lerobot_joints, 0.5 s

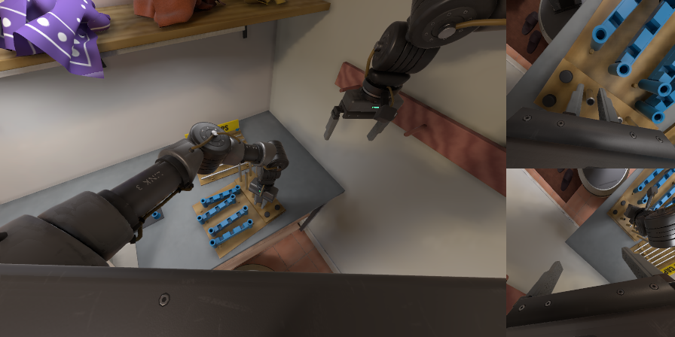R joints 130 34 -119 115 -71 26 167, 495 -255 440, 0 0 -100, 0 100 0, 110. L joints 74 -17 -123 55 -69 12 136, 452 -19 58, -23 13 -97, 50 87 0, 26. Torso joints 890. Base. Head 1 54. Camera 144 1 776, 57 1 -82, 2 -100 0
{"right_j1.pos": 129.7, "right_j2.pos": 33.8, "right_j3.pos": -119.2, "right_j4.pos": 115.3, "right_j5.pos": -71.1, "right_j6.pos": 25.9, "right_j7.pos": 167.4, "right_grip.pos": 100, "left_j1.pos": 73.6, "left_j2.pos": -17.0, "left_j3.pos": -122.7, "left_j4.pos": 54.7, "left_j5.pos": -68.7, "left_j6.pos": 12.5, "left_j7.pos": 136.0, "left_grip.pos": 24, "t1.pos": 889.8, "forward.pos": 0.0, "left.pos": 0.0, "turn_left.pos": 0.0, "pan.pos": 1.4, "tilt.pos": 54.5}

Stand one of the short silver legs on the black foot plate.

{"right_j1.pos": 129.7, "right_j2.pos": 33.8, "right_j3.pos": -119.2, "right_j4.pos": 115.3, "right_j5.pos": -71.1, "right_j6.pos": 25.9, "right_j7.pos": 167.4, "right_grip.pos": 100, "left_j1.pos": 73.6, "left_j2.pos": -17.2, "left_j3.pos": -122.9, "left_j4.pos": 54.3, "left_j5.pos": -68.7, "left_j6.pos": 12.7, "left_j7.pos": 135.7, "left_grip.pos": 0, "t1.pos": 889.8, "forward.pos": 0.0, "left.pos": 0.0, "turn_left.pos": 0.0, "pan.pos": 1.4, "tilt.pos": 54.5}
